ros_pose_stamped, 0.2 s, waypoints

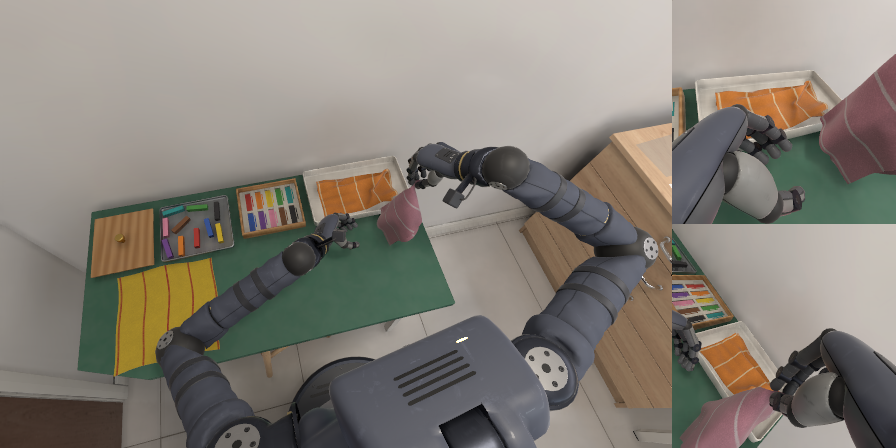R 495 -218 280, 15 7 -99, 89 43 17, 0, tips 15 39 124, 21 54 125, 4 55 125, -13 49 121, -27 51 109. L 489 -82 92, -10 -70 -71, -99 14 0, 40, tips 15 -20 124, 21 -74 125, 4 -74 125, -13 -74 122, -28 -76 109. Base. Camera 110 106 924, 45 -16 -88, -28 -96 3
right_pose: {position: {x: 0.4947, y: -0.2178, z: 0.2798}, orientation: {x: 0.531, y: 0.843, z: 0.071, w: 0.046}}
right_gripper: {position: 0.0004}
right_thumb: {thumb_x: 0.0151, thumb_y: 0.0394, thumb_z: 0.1244}
right_index: {index_x: 0.0210, index_y: 0.0541, index_z: 0.1254}
right_middle: {middle_x: 0.0036, middle_y: 0.0553, middle_z: 0.1247}
right_ring: {ring_x: -0.0128, ring_y: 0.0491, ring_z: 0.1214}
right_little: {little_x: -0.0275, little_y: 0.0509, little_z: 0.1092}
left_pose: {position: {x: 0.4893, y: -0.0821, z: 0.0923}, orientation: {x: 0.607, y: -0.696, z: 0.251, w: 0.290}}
left_gripper: {position: 0.0399}
left_thumb: {thumb_x: 0.0145, thumb_y: -0.0196, thumb_z: 0.1239}
left_index: {index_x: 0.0211, index_y: -0.0744, index_z: 0.1253}
left_middle: {middle_x: 0.0037, middle_y: -0.0745, middle_z: 0.1250}
left_ring: {ring_x: -0.0130, ring_y: -0.0744, ring_z: 0.1218}
left_little: {little_x: -0.0279, little_y: -0.0762, little_z: 0.1095}
base: {forward: 0.0000, left: 0.0000, turn_left: 0.000}

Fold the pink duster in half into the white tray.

right_pose: {position: {x: 0.4949, y: -0.2179, z: 0.2803}, orientation: {x: 0.517, y: 0.852, z: 0.072, w: 0.045}}
right_gripper: {position: 0.0000}
right_thumb: {thumb_x: 0.0150, thumb_y: 0.0402, thumb_z: 0.1236}
right_index: {index_x: 0.0210, index_y: 0.0540, index_z: 0.1250}
right_middle: {middle_x: 0.0036, middle_y: 0.0552, middle_z: 0.1246}
right_ring: {ring_x: -0.0127, ring_y: 0.0497, ring_z: 0.1214}
right_little: {little_x: -0.0270, little_y: 0.0516, little_z: 0.1092}
left_pose: {position: {x: 0.4892, y: -0.0820, z: 0.0925}, orientation: {x: 0.608, y: -0.696, z: 0.251, w: 0.289}}
left_gripper: {position: 0.0401}
left_thumb: {thumb_x: 0.0147, thumb_y: -0.0197, thumb_z: 0.1239}
left_index: {index_x: 0.0211, index_y: -0.0738, index_z: 0.1253}
left_middle: {middle_x: 0.0037, middle_y: -0.0746, middle_z: 0.1249}
left_ring: {ring_x: -0.0129, ring_y: -0.0739, ring_z: 0.1218}
left_little: {little_x: -0.0278, little_y: -0.0761, little_z: 0.1095}
